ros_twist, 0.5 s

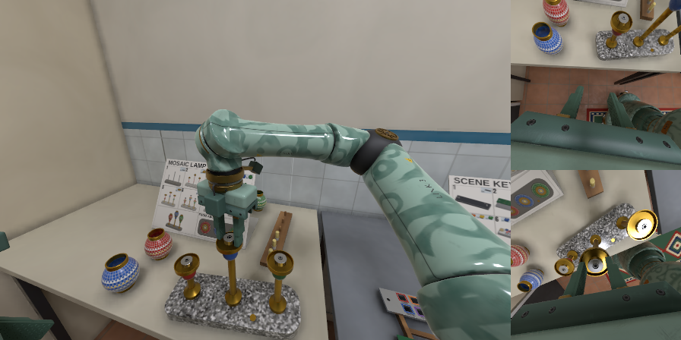R 471 -182 224, 0 0 -100, -90 -44 0, 35. L 483 97 180, 23 -45 -86, -89 -46 0, 45. Base. Head -36 20. Camera 202 -55 481, 76 -55 -34, -59 -81 0

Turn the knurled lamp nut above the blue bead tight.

right_twist: {linear: {x: 0.000, y: -0.002, z: 0.000}, angular: {x: 0.00, y: 0.00, z: 2.19}}
right_gripper: {position: 0.035}
left_twist: {linear: {x: 0.000, y: 0.000, z: 0.000}, angular: {x: 0.00, y: 0.00, z: 0.00}}
left_gripper: {position: 0.045}
cmd_vel: {linear: {x: 0.000, y: 0.000}, angular: {z: 0.000}}
head: {pan: 0.00, tilt: 0.00}
